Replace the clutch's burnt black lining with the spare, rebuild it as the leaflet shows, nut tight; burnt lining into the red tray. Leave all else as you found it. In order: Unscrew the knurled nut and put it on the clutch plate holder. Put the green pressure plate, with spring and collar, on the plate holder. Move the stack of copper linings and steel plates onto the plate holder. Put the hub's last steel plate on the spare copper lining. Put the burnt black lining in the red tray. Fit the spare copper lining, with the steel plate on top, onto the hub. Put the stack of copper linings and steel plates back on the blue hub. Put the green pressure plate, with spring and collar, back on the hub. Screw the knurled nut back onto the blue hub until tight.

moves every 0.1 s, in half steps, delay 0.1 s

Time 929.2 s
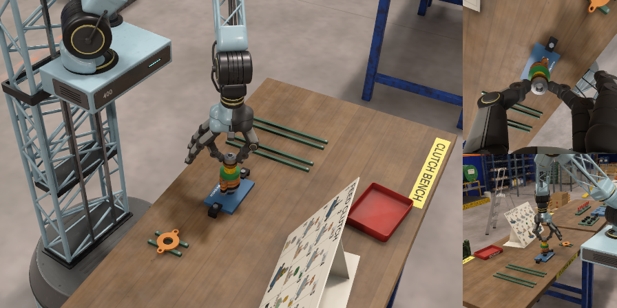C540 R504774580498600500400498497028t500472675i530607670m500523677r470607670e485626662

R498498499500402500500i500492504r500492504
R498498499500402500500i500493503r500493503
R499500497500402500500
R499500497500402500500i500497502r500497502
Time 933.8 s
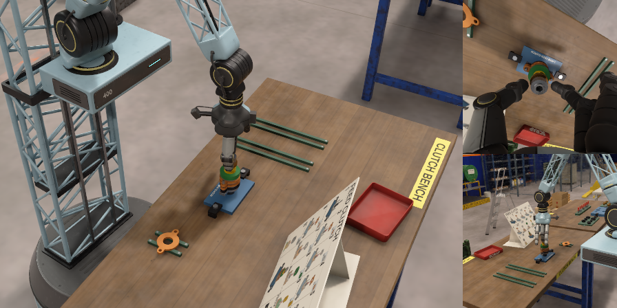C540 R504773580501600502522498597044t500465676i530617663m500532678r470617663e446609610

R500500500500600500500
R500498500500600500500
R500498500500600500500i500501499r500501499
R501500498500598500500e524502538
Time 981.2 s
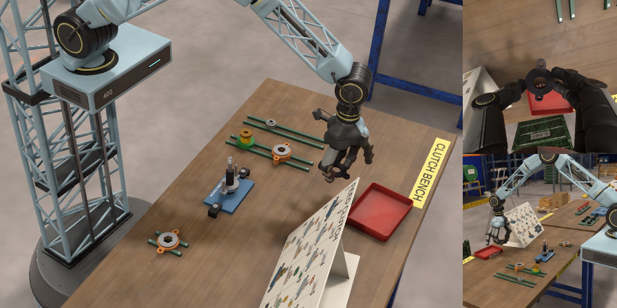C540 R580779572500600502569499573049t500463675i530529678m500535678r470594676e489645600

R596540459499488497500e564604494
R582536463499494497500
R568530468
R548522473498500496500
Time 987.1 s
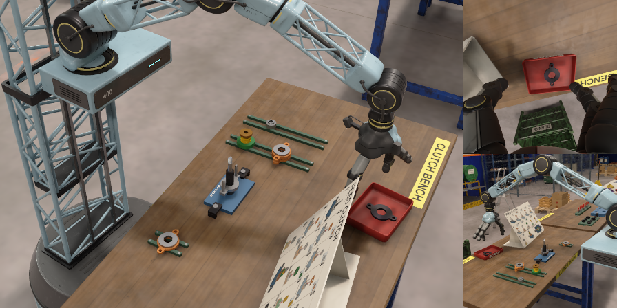C540 R592773559502600501575498566122t500425676i530624657m500570679r470624657e494654597

R377478488502540501500t500507499m500490499
R376482485501538503500t500508500m500489500
R377486483501538503500t500508500m500494500
R378488482501536503500t500509500m500494500
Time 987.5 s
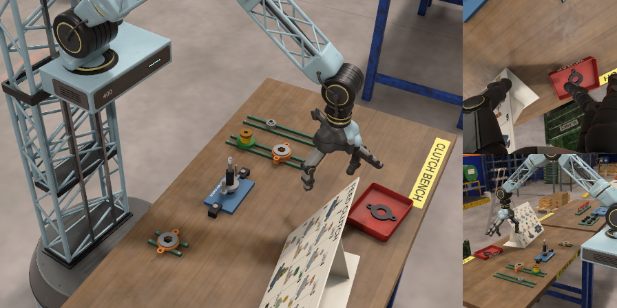C540 R566769557502600500591498541102t500433676i530624657m500557678r470624657e479635600

R379492477502536501500t500509500m500496500
R380496476502534501500t500509500
R378500475501532503500t500499500m500496500
R379502473501530503500m500499500
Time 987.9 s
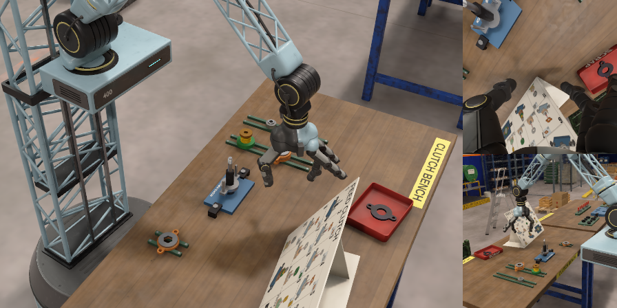C540 R543767553503600500598497518088t500441676i530624657m500552678r470624657e466623602

R379504468501530503500t500499500
R380508467500528500500t500505500
R382510468500526500500
R382510468501528503500
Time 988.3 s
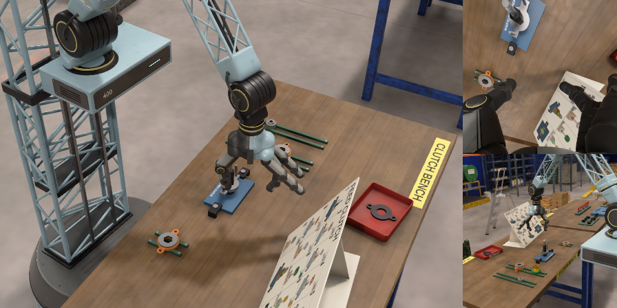C540 R514768546502600500600498492085t500442676i530624657m500550678r470624657e454616601

R380510467501528503500i500500501m500496500
R381510465500528500500i500501500m500501500
R382510468500528500500t500502500m500501500
R387520468501526503500
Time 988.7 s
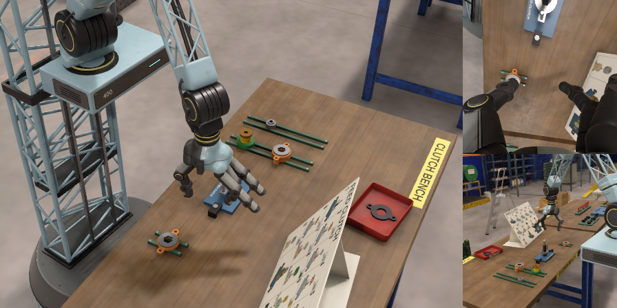C540 R488771538502600499596497471080t500445676i530625657m500549678r470624657e444613599

R404542474501522503500t500501500e488510470
R426562480499516502500e502524457
R456572488499510502500e512534449
R480570495e517536452
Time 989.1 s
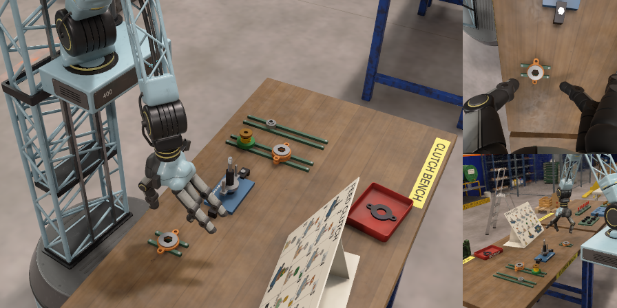C540 R467779532502600499590498456081t500446676i530625657m500550678r470624657e440615592

R496554500e519530465
R499534502500500500500e512520479
R500514500
hold
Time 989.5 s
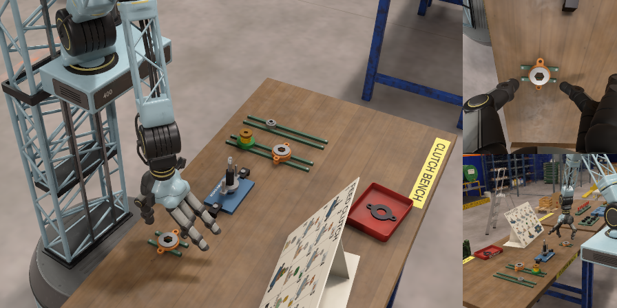C540 R465791532501600500589499454081t500446676i530625657m500550678r470624657e443621584

hold
hold
hold
R500514500t500502500m500498500
R500530500t500505500m500495500
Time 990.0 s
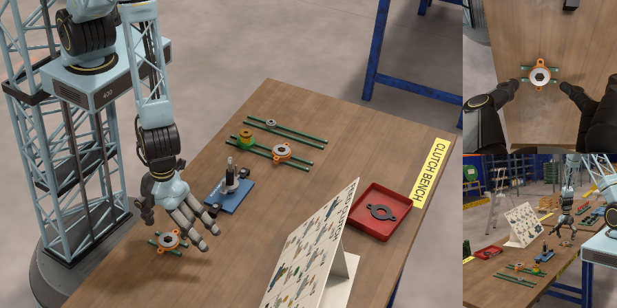C540 R465792531501600499589498454081t500446676i530625657m500550678r470624657e443621584

R500544500
R500548500t500505500m500495500
R500542500t500505500m500495500
R500530500t500505500m500495500
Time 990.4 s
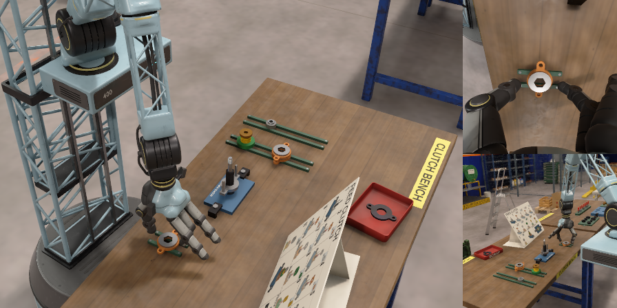C540 R465800532501600500589499454072t500451676i530625657m500546678r470624657e445627578

R500516500t500505500m500495500
Rt500505500m500495500
Rt500505500m500495500
Rt500505500m500495500
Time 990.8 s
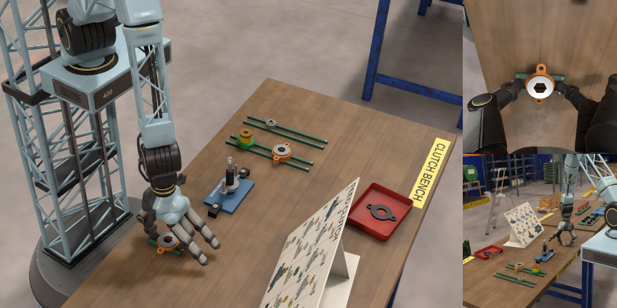C540 R465804532501600500589499454061t500455676i530625657m500540678r470624657e446629575

Rt500505500m500501500
Rt500506500m500501500
Rt500501500
R502500501t500505499i500498502m500492499r500499501
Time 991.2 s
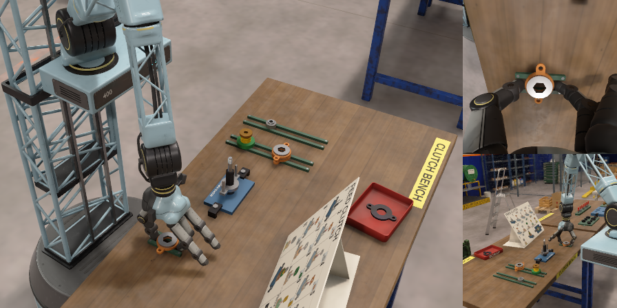C540 R465804532501600500589499454057t500459676i530625657m500539678r470624657e447629575

R503490499t500509498i500493506m500484497r500496504
R502476501t500513497m500479495r500492507
R500458500t500513497i500492506m500481495r500491507
R502444504t500514497i500492506m500480495r500492506
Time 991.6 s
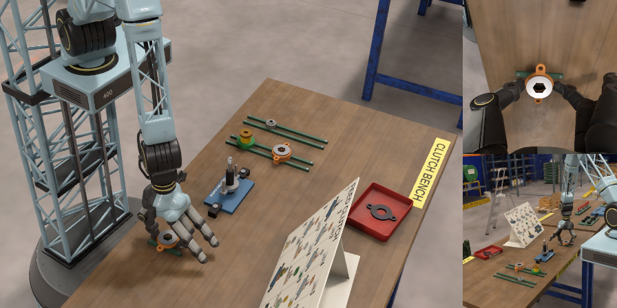C540 R465802532501600500589499454053t500460676i530620661m500536678r470621661e446628577

R511428513i500492506r500492506
R520418526i500492505r500492505
R536418545i500492505r500492505
R553426564i500492505r500495503
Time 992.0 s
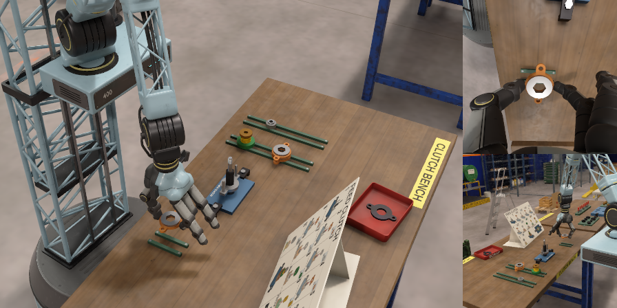C540 R468785536502600499589498454052t500460676i530609669m500536678r470608670e443618588

R567438579i500492505r500494503
R572446587
R575450589
R574454590i500498501r500495502
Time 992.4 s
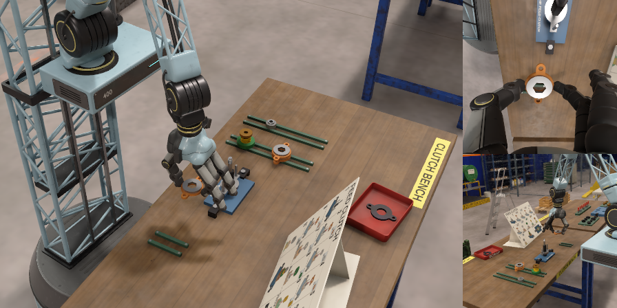C540 R482772553501600499589498454052t500460676i530600674m500536678r470601673e443609606

R576464591
R574478590r500495502
R567494579
R555508565
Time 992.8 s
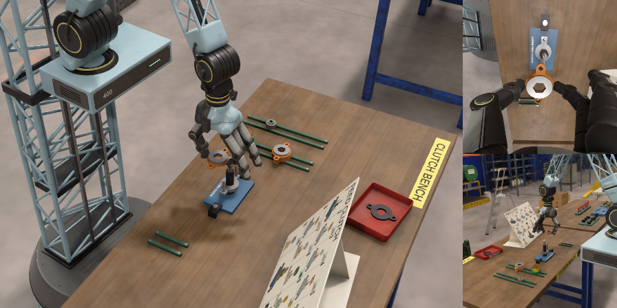C540 R498765572501600499589499454052t500460676i530599675m500536678r470596675e445605620

R532518540501500498500
R513524517
R502516504
R500506500
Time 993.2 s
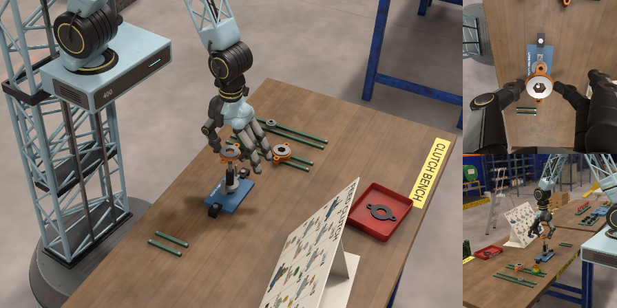C540 R504769580501600499589499454052t500460676i530599675m500536678r470595676e450606623

hold
hold
hold
R501514498
R501528498500498500500
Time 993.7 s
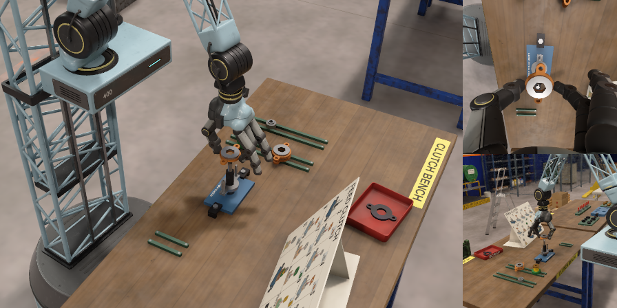C540 R504770580502600499589498454052t500460676i530599675m500536678r470595676e450607622

R500540500
R500544500500498500500
R499538502
R500528500
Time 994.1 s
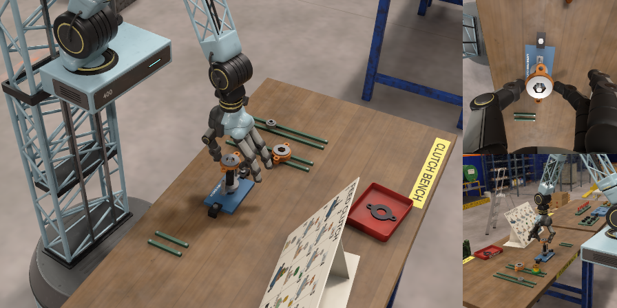C540 R504778580501600500589499455052t500460676i530599675m500536678r470595676e456611618

R499514502
hold
R500498500
hold
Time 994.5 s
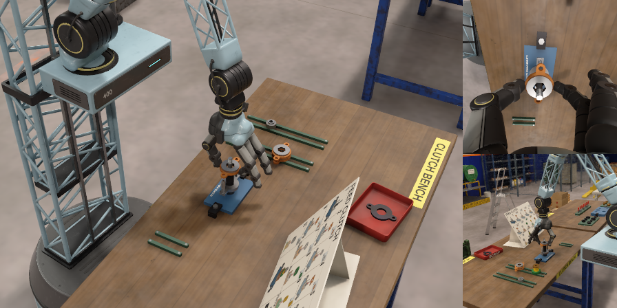C540 R504782580501600499589498455052t500460676i530599675m500536678r470595676e459612617

hold
R500502500
R498506499
R498510499
R500510500
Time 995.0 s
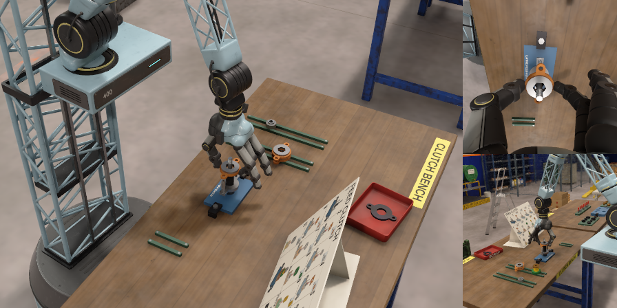C540 R504783580502600499589498455052t500460676i530599675m500536678r470595676e459613616

R500510500
R500510500
R500510500498500499500
R500510500
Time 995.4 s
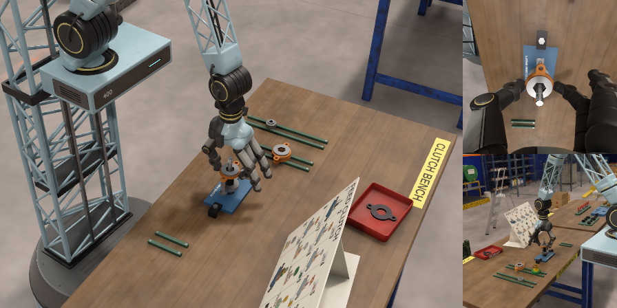C540 R504785580501600499589498455052t500460676i530599675m500536678r470595676e461614615

R500510500
R500510500
R500510500
R500510500
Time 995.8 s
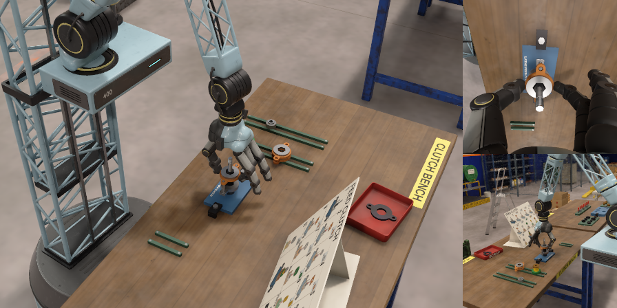C540 R504788580502600499589498455052t500460676i530599675m500536678r470595676e462615614

R500510500
R498510499
R500508500
R500510500
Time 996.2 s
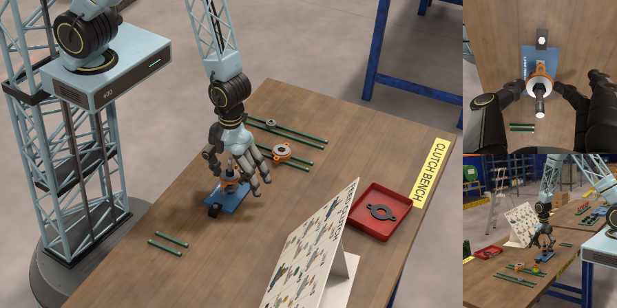C540 R504790580502600499589498455052t500460676i530599675m500536678r470595676e464617613

R500510500
R500510500
R500510500
R498510499
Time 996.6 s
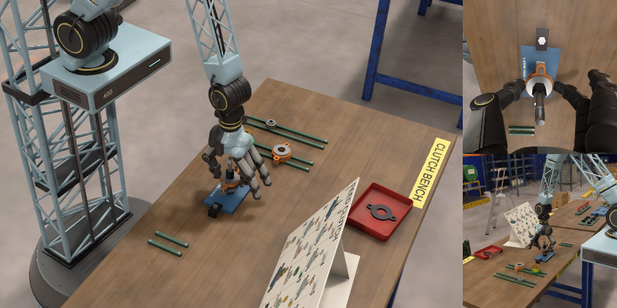C540 R504793580502600499589498455052t500460676i530599675m500536678r470595676e465618612

R498510499
R500510500
R500510500
R500510500
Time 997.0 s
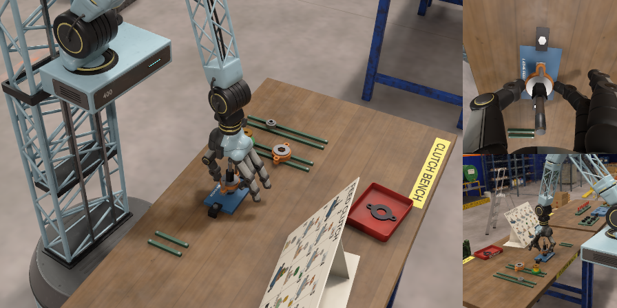C540 R504795580502600499589498455052t500460676i530599675m500536678r470595676e467620610

R500508500
R500498500
hold
hold
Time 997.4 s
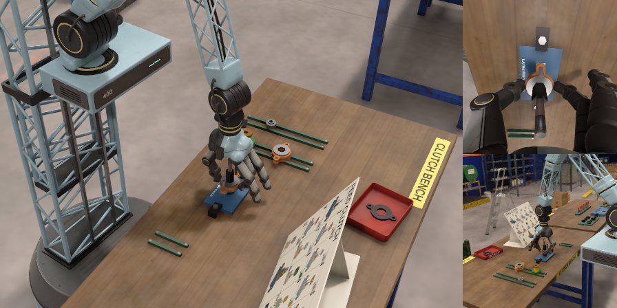C540 R504795580502600499589498455052t500460676i530599675m500536678r470595676e467620610

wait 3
Rt500509498i500499500m500485496
R500500500500498500500t500503499m500496499
Rt500499500i500501500m500501500
Ri500501500
Rt500499500
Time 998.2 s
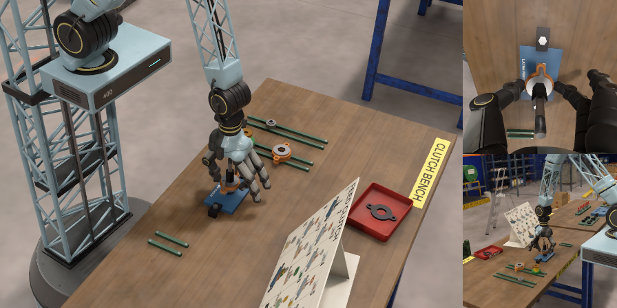C540 R504795580502600499590498456054t500459676i530598675m500537678r470595676e467620610

R500498500t500499500m500501500
R500482500t500497500m500503500
R500464500t500493500i500509494m500509500r500511494
R498444499t500490500i500514491m500510500r500517491
R502434504t500490500i500516490m500510500r500517490
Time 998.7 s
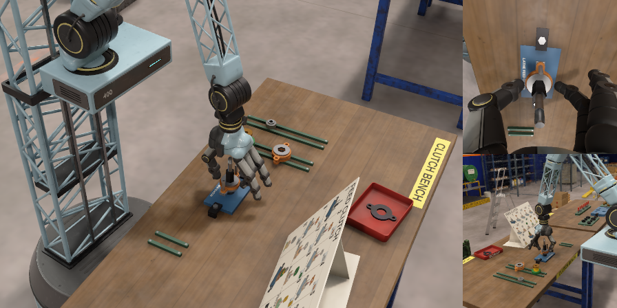C540 R504792580502600499590498456062t500456676i530601674m500541678r470597675e465618612

R522444522t500494500i500515489r500515490
R544462544i500511491r500513490
R566486569501502503500i500505496r500510492
R580502584i500508493r500506495
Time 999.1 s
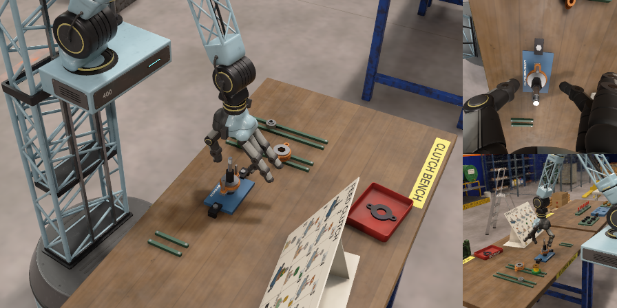C540 R509780584502600499590497456080t500447676i530618663m500550678r470618662e459612620

R588508591i500505496
R589510594500502500500i500503497
R587510593501502498500
R583512588i500502498
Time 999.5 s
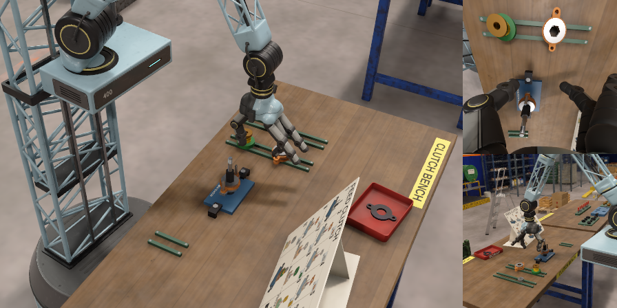C540 R527781604501600499589499454080t500447676i530623658m500551678r470624657e469615632

R568526570
R547542551i500504496
R526544527
R509534508
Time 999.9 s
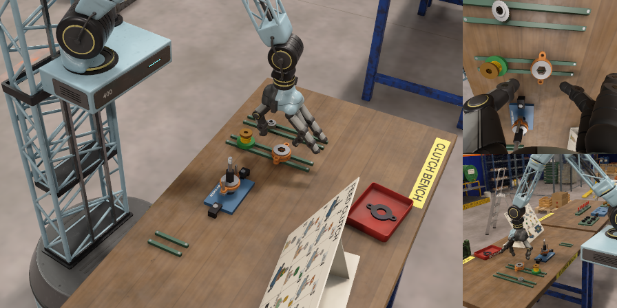C540 R541787619501600499589499454080t500447676i530622659m500551678r470624657e480621640

R500518500
hold
hold
R498500499500502500500
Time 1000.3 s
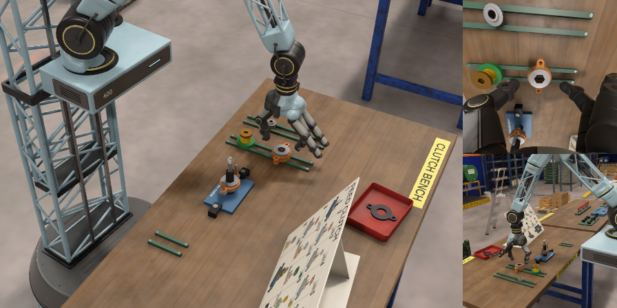C540 R543792621501600499589499454080t500447676i530622659m500551678r470624657e483624639

hold
hold
hold
R500514500t500504500i500503497m500496500
R500530500t500505500m500495500
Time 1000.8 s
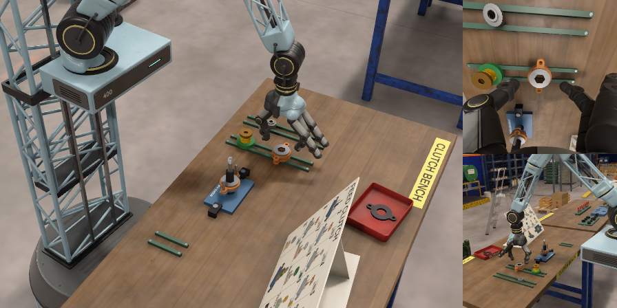C540 R543792620501600499588499453080t500447676i530622659m500551678r470624657e483624639

R500544500t500505500m500495500
R500548500t500505500i500503497m500495500
R498542499t500505500m500495500
R500530500t500505500m500495500
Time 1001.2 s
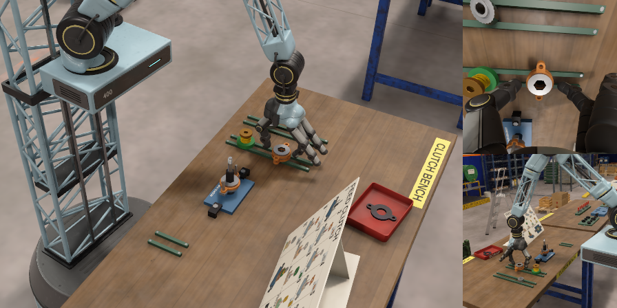C540 R543800621501600499588499453070t500452676i530621660m500545678r470624657e489630638

R500514500t500505500m500495500
Rt500505500m500495500
Rt500505500m500495500
Rt500505500m500499500
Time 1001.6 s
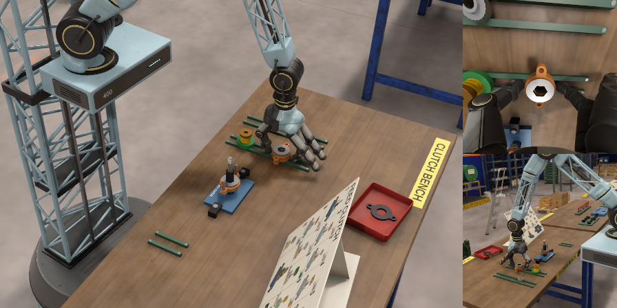C540 R543804621501600499588499453059t500457676i530621661m500539678r470624657e491632637

Rt500505500
Rt500505500
Rt500505500
Rt500503499m500495499
R501492498t500508498i500501499m500486497r500495504
R501478498t500513497i500497502m500478495r500493506
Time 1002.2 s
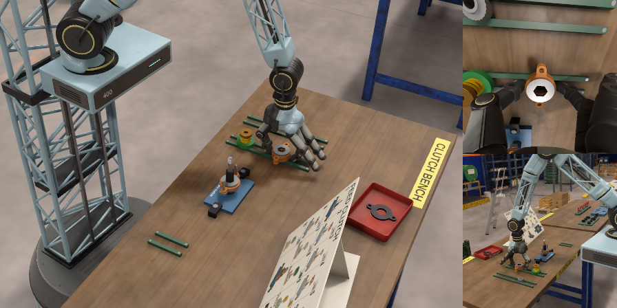C540 R543804621501600499588499453055t500461676i530621661m500539678r470624657e491632637

R500462500t500515496i500494505m500477494r500492506
R497448498t500516496i500494505m500477494r500492506
R491430492i500495503r500492506
R482418483i500496503r500492505
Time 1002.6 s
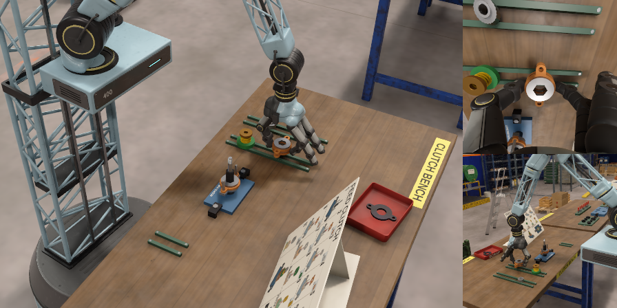C540 R542795620501600499588498453052t500462676i530612667m500537678r470614665e487628638

R466416466i500496503r500492505
R453422449i500495503r500492505
R439430434i500498501r500492505
R428438425500498500500r500492504
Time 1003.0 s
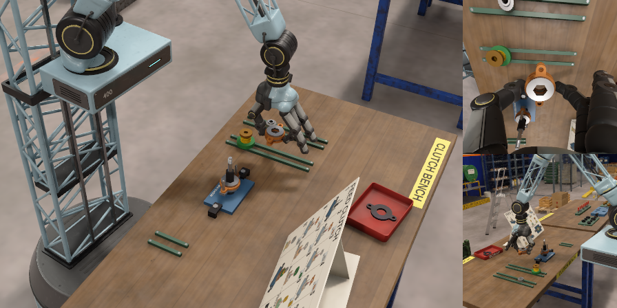C540 R534778612502600499589498454052t500462676i530606671m500537678r470604671e472616637

R423444422i500498501r500493504
R424450420i500496502r500494503
R422464419501500503500
R424480420i500496502
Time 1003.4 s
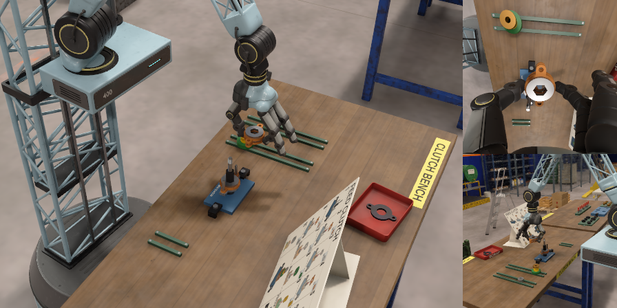C540 R518767595502600499589497454052t500462676i530604672m500537678r470596676e456607631

R435496429i500496502
R446508445
R468518467i500496502e506506485
R486522485
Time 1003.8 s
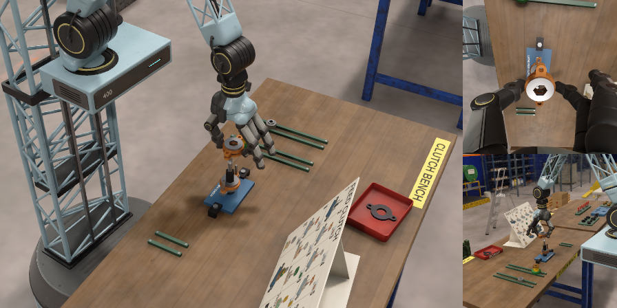C540 R505767581502600500589498454052t500462676i530600674m500537678r470595676e449606625

R497514498
R500504500
Ri500498500
R500498500
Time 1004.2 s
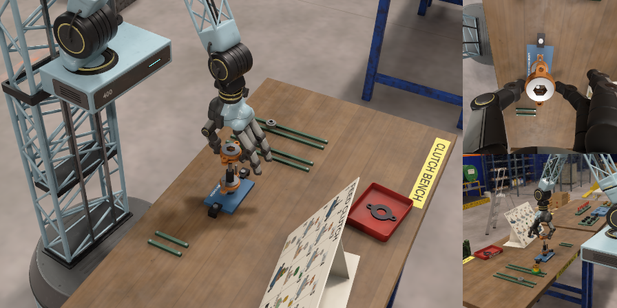C540 R504770580501600499589498454052t500462676i530597675m500537678r470595676e451607623

Ri500498501
hold
hold
hold
R498512499500504500500
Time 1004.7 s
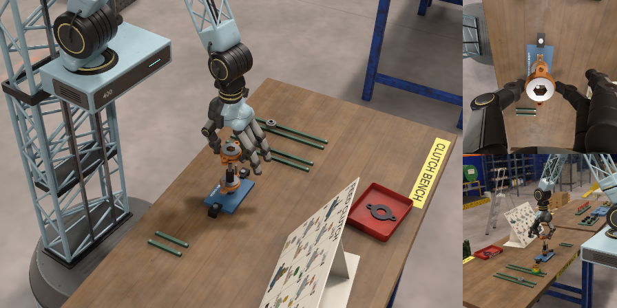C540 R504770580501600499589498454052t500462676i530595676m500537678r470595676e451607623

R497526498500506500500
R497538498
R498540499
R499536502
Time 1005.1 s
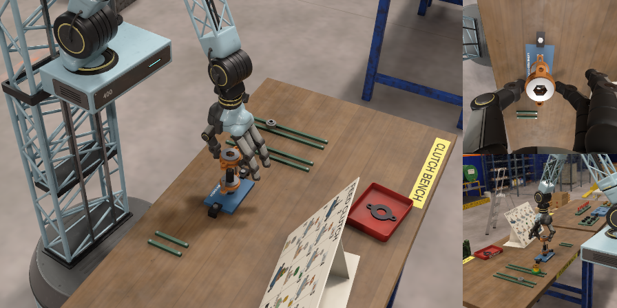C540 R504775579501600499588499452052t500462676i530595677m500537678r470595676e455609621

R500528500
R499514502
R498502499499500497500
hold
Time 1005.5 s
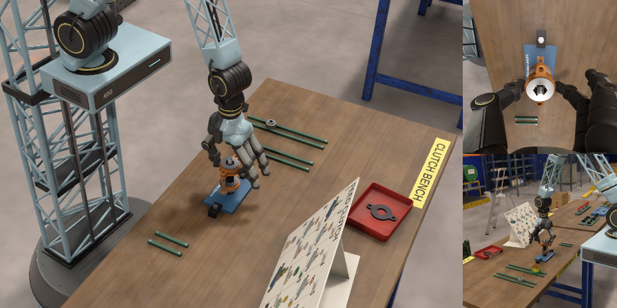C540 R504782580501600499588499452052t500462676i530595677m500537678r470595676e459612618

hold
hold
hold
R502502501
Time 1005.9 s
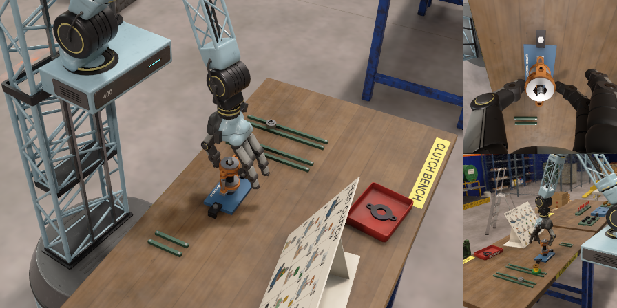C540 R504782579502600499588498452052t500462676i530595677m500537678r470595676e459612617

R503506499
R503508499
R500508500
R499508502
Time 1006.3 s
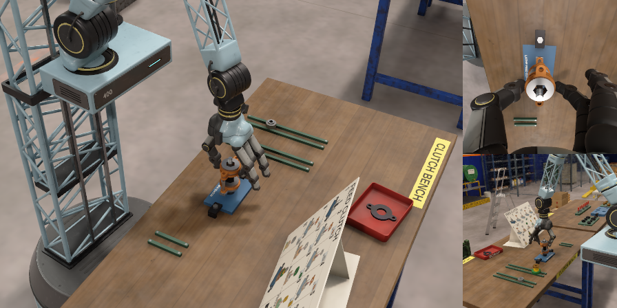C540 R504783579502600499588498452052t500462676i530595677m500537678r470595676e460613617

R499510502
R500510500
R500508500
R500506500
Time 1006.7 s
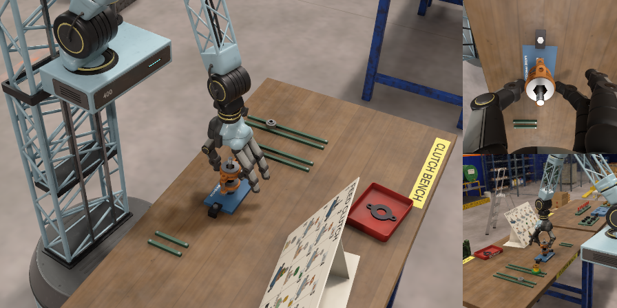C540 R504785580502600499588498452052t500462676i530595677m500537678r470595676e461614616

R500508500
R500510500
R500510500
R500508500
